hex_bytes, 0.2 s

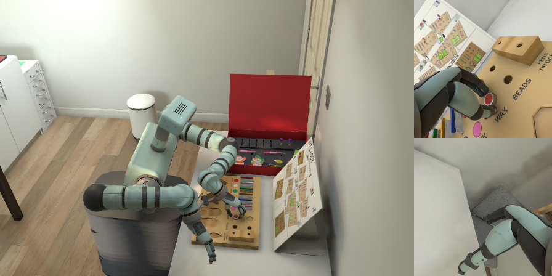R -50 1076 829, 0 100 0, 53 0 -85, 81, tips 13 -10 103, 18 89 104, 3 90 105. L 71 1227 1115, 11 99 -1, -95 11 29, 28, tips 12 -19 104, 18 -59 105, 3 -59 105. Base. Camera 1266, -2 59 81, 100 4 0

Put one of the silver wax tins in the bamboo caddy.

8008008008008008000008008008008008008008008008007FF7FF7EB8008008009C1800800800800800800800800800800800800
